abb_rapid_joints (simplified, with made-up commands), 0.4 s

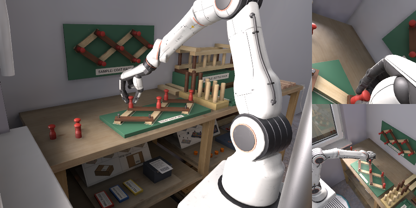R joints 21 17 104 38 31 -85, 690 -156 82, 13 -11 -99, 95 29 9, 12, tips 22 48 176, 34 81 177, 8 82 178, -15 60 80, -31 59 73. Torso joints 371. Base. Camera -72 601 444, 59 -74 -34, -77 -63 3
MoveAbsJ [21.4,16.6,104.4,37.8,31.4,-84.6], v10, fine, tool0;
g_MoveTo 11.9;
Set_thumb [21.6,48.1,175.7];
Set_index [33.8,80.9,177.2];
Set_middle [7.8,81.6,178.2];
Set_ring [-14.6,60.3,79.8];
Set_little [-31.5,59.5,72.9];
Set_torso [370.7];
Set_base [0.0,0.0,0.0];

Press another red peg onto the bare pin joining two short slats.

MoveAbsJ [20.6,14.2,102.8,31.4,34.2,-78.5], v100, fine, tool0;
g_MoveTo 34.6;
Set_thumb [21.6,37.8,176.8];
Set_index [33.8,94.9,178.2];
Set_middle [8.8,94.7,178.2];
Set_ring [-14.6,58.3,87.8];
Set_little [-29.7,56.1,82.5];
Set_base [0.0,-0.1,0.0];
